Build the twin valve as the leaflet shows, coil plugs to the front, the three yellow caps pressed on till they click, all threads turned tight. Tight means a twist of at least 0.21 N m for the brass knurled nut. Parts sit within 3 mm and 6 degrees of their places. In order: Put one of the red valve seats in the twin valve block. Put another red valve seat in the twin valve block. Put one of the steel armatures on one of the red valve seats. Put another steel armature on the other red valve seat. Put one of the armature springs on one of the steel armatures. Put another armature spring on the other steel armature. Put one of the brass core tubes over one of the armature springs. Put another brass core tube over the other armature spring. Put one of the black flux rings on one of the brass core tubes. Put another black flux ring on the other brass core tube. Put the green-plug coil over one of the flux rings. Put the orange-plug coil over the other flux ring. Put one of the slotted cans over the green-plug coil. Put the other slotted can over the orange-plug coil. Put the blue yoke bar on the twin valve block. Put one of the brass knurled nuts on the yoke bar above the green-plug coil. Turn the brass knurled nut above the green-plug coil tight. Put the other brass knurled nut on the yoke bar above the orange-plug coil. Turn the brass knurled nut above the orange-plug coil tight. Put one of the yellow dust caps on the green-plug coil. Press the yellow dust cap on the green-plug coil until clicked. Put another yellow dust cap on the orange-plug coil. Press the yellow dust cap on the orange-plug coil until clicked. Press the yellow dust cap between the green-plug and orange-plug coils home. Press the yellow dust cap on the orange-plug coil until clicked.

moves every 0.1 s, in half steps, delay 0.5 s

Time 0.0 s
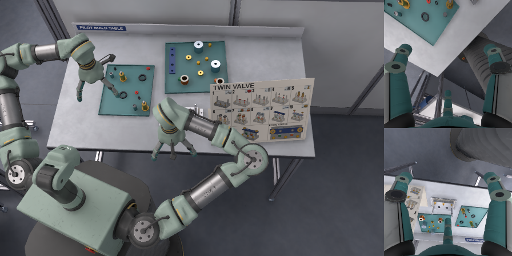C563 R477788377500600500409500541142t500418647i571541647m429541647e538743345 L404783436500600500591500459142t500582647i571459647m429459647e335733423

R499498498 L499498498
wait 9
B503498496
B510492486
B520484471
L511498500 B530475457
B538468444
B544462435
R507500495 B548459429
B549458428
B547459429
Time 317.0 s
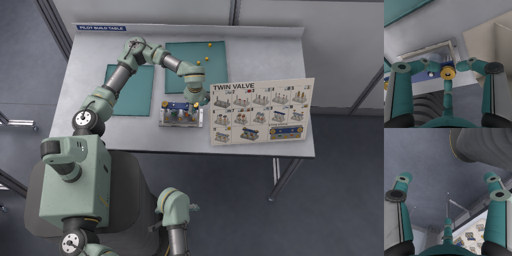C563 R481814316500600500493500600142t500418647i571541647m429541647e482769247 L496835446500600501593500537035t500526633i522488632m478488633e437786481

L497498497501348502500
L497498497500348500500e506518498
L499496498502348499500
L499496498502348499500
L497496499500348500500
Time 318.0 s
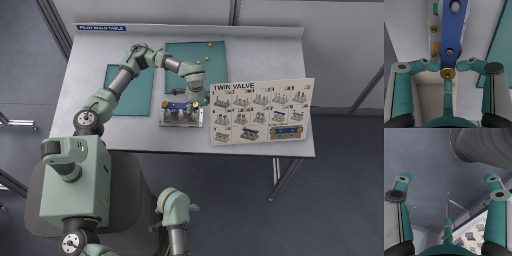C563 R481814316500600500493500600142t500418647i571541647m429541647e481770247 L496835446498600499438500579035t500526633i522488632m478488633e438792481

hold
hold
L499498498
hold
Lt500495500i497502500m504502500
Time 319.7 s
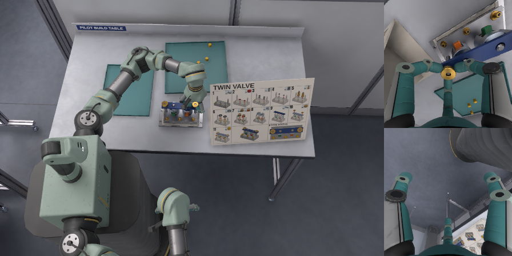C563 R481814316500600500493500600142t500418647i571541647m429541647e481770247 L496835446499600498400499502023t500521632i517491632m484490632e438797480

L497494499499640498500
L497496499499648498500
L497496499500652500500
L497496499500652500500
L497496499500654500500
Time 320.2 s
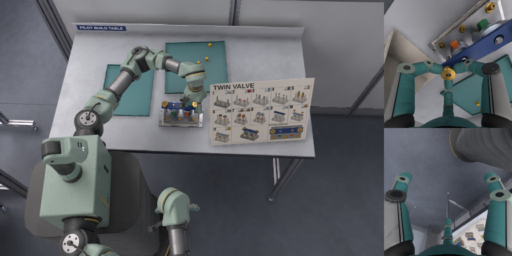C563 R481814316500600500493500600142t500418647i571541647m429541647e481769247 L496835446499600498402499522022t500520632i515490631m483492632e438796480

L500496500500654500500
L500496500499654498500
L500494500499654498500t500492495i489508492m514505492
L499494498499654498500
L499496498500654500500
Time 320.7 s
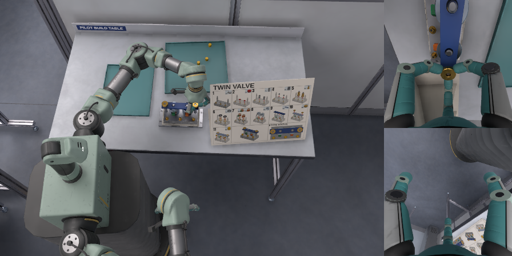C563 R481814316500600500493500600142t500418647i571541647m429541647e481769247 L496835446498600500468500595022t500519632i515490631m483491632e438790481

L499496498500654500500
L499496498500654500500
L499496498500654500500
L499496498500654500500
L499496498500654500500
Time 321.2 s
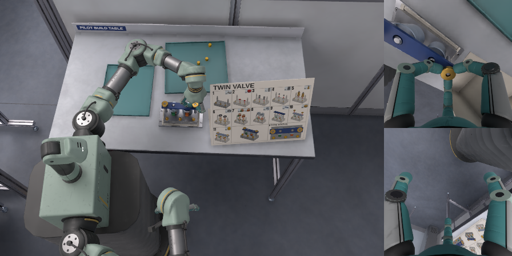C563 R481814316500600500493500600142t500418647i571541647m429541647e481770247 L496835446499600501553500585022t500519631i516490632m484491632e437787481

L499496498499650498500
L499496498499634498500
L499496498499610498500
L499494496502574499500
L499494496500542500500
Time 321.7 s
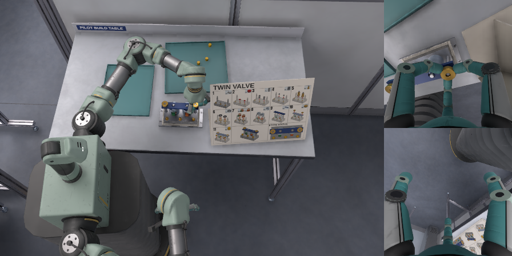C563 R481814316500600500493500600142t500418647i571541647m429541647e481770247 L496835446500600501600500492022t500519631i516490632m484490632e436783481

hold
hold
hold
hold
Lt500494497i491506494m511505494
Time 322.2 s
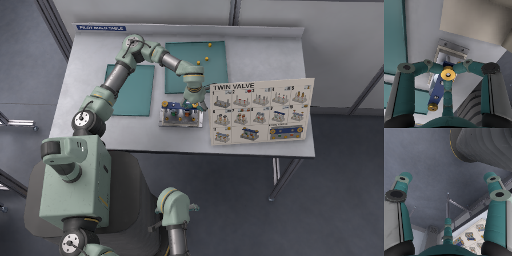C563 R481814316500600500493500600142t500418647i571541647m429541647e481770247 L496836446501600501568500426022t500519631i516490632m484490632e435781482

Lt500498499i497502498m504502498
Lt500501500i501500500m499500500
Lt500502500i501499500m498499500
Lt500503500i502499500m498498500
Lt500504500i503499499m497498499
Li503499499
L497498499i502499500
Li502499501m498499500
hold
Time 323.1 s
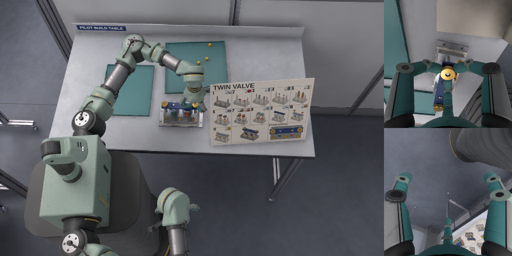C563 R481814316500600500493500600142t500418647i571541647m429541647e481770247 L496835446501600500564499423026t500521632i518489632m482489633e435781482

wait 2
L497496499502496499500
L497496499502474499500
L499498498502446499500
L499498496500410500500
L499498496500380500500
L497498497500362500500
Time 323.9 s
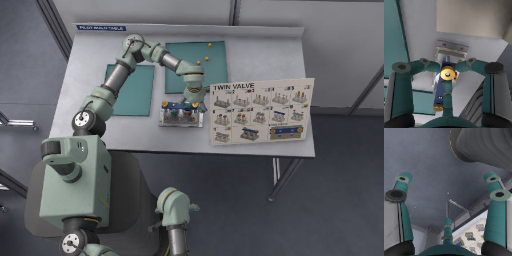C563 R481814316500600500493500600142t500418647i571541647m429541647e481770247 L496835446501600500564499423034t500525632i521487632m478487632e435781482

L497496499500352500500
L497496499500350500500
L497496499500348500500
L499496498500348500500
L499498498500348500500
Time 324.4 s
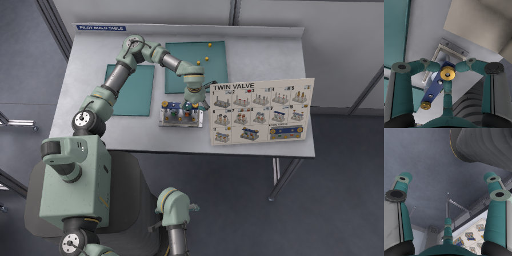C563 R481814316500600500493500600142t500418647i571541647m429541647e481770247 L496835446501600501587500450034t500525632i521487632m478487632e436782481

L499498498500348500500
L497498497500348500500
L497498497500348500500
L497496499500348500500
L497496499500348500500e507516497
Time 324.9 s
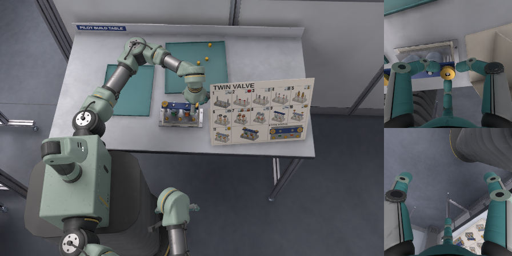C563 R481814316500600500493500600142t500418647i571541647m429541647e481770247 L496835446500600501591500542034t500525632i521487632m478487632e437785481

L497496499500348500500
L497496497500348500500
L499498496500348500500
L499498498500348500500
L499498498500350500500
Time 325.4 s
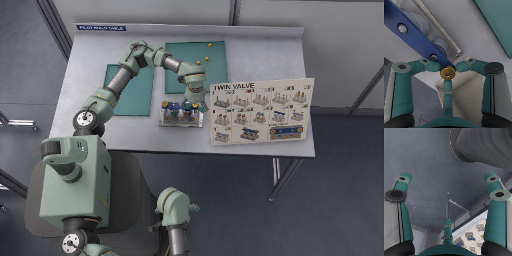C563 R481814316500600500493500600142t500418647i571541647m429541647e481769247 L496835446499600500506500600034t500525632i521487632m478487632e438790481

L497496499500368500500
L497496499500390500500
L497496497500428500500
hold
L497498497500482500500
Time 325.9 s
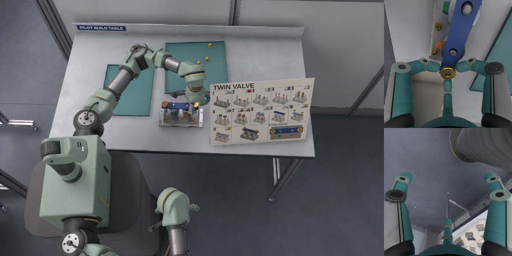C563 R481814316500600500493500600142t500418647i571541647m429541647e482769247 L496835446499600499427500568034t500525632i521487632m478487632e438793481

hold
hold
hold
Lt500496500i497502500m503502500
Lt500495500i496503500m504503500
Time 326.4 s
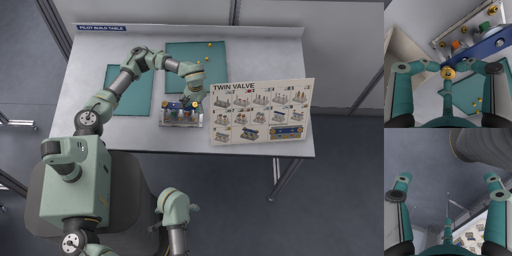C563 R481814316500600500493500600142t500418647i571541647m429541647e482769247 L496835446500600498400500507034t500525632i521487632m478487632e438797480

hold
L499496498t500497500i496502500m504502500
Lt500502500i496502500m504502500
Lt500502500i499500500m501500500
Lt500497498i494503496m505503497
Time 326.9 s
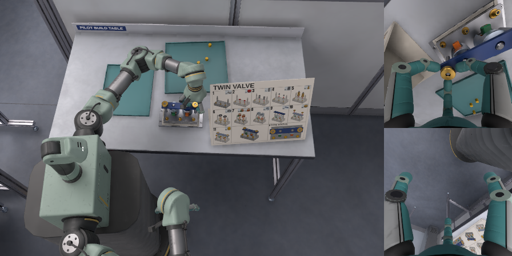C563 R481814316500600500493500600142t500418647i571541647m429541647e482769247 L496835446500600498400500505029t500522632i520489632m480488632e438797480

Lt500492496i489506492m510506493
L497498499500506500500i490506493
L497496499500526500500t500494497i491505494m509504494
L497496499500556500500
L497496499500590500500
L497496499500620500500m508504495
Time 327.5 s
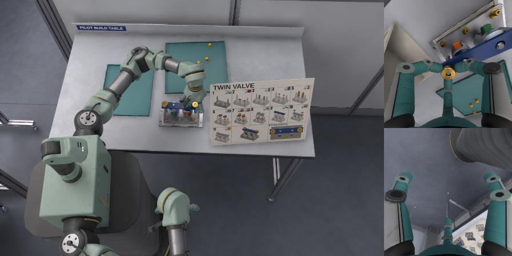C563 R481814316500600500493500600142t500418647i571541647m429541647e482769247 L496835446500600498400500505024t500521632i517491632m483490632e438797480

L497496499500638500500
L497496499500648500500
L497496499500650500500
L497496499499652498500m509504495
L497496499499652498500t500493496i489506493m510505493
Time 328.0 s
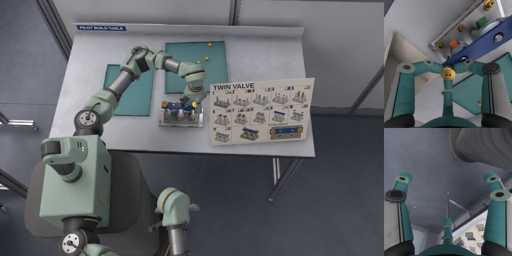C563 R481814316500600500493500600142t500418647i571541647m429541647e482769247 L496835446499600498406499533022t500520632i516491632m484491631e438795481

L497496499499654498500i489507492m511506493
L497496499500654500500t500492495i487508491m512506492
L499496498500652500500
L499496498500652500500
L500496500500652500500
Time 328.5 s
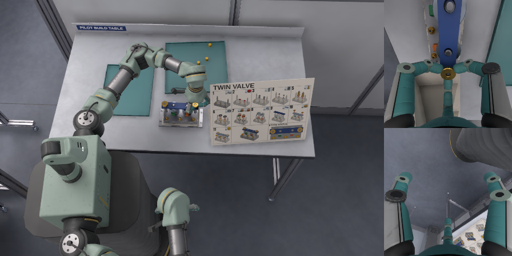C563 R481814316500600500493500600142t500418647i571541647m429541647e482769247 L496835446498600500461499592022t500520631i516491632m484491632e438791481

L499496498500652500500
L499496498500654500500
L499496498499654498500
L499496498499654498500
L499496498499652498500
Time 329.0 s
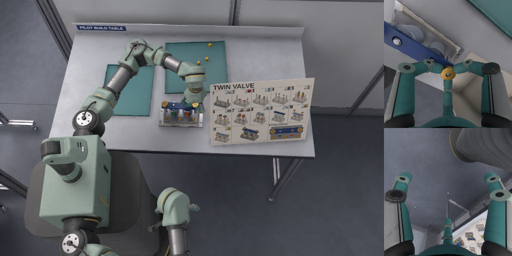C563 R481814316500600500493500600142t500418647i571541647m429541647e482769247 L496836446499600501563500578022t500519631i516491632m484491631e437786481

L499496498500648500500
L499496498500632500500
L499496498500610500500
L499496498500574500500
hold
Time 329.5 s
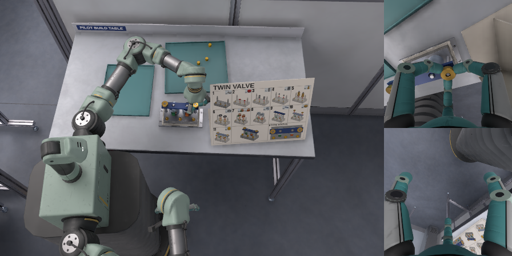C563 R481814316500600500493500600142t500418647i571541647m429541647e482769247 L496836446500600501600500491022t500519631i516491632m484490631e436783482

hold
hold
hold
hold
Lt500494497i491505494m510505494
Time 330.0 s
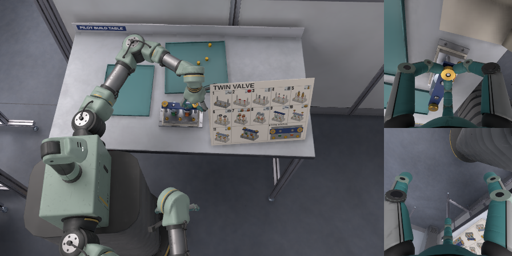C563 R481814316500600500493500600142t500418647i571541647m429541647e482769247 L496836446501600501567500425022t500519631i516491632m484491631e435781482

Lt500498499i497502498m504502498
Lt500501500i501500500m499500500
Lt500502500i502499500m499499500
Lt500503500i502499500m498499500
Lt500504500i503499500m497498500
Lt500502500i502499500
hold
Lt500501500i502499500
Lt500501501i502499500
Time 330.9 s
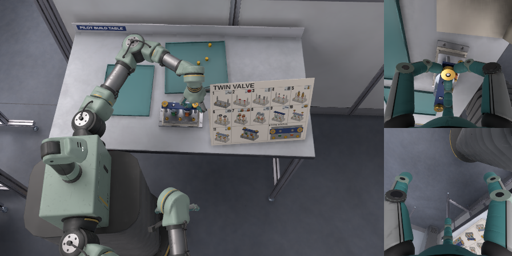C563 R481814316500600500493500600142t500418647i571541647m429541647e482769247 L496836446501600500563500423027t500522631i518489632m481489632e435781482

Lm499500500
Lt500501501
L497496499500498500500
L497496499502476499500
L497496497502448499500
L497496497502412499500
L499498496500384500500
L499498496500366500500
L499498498499358498500
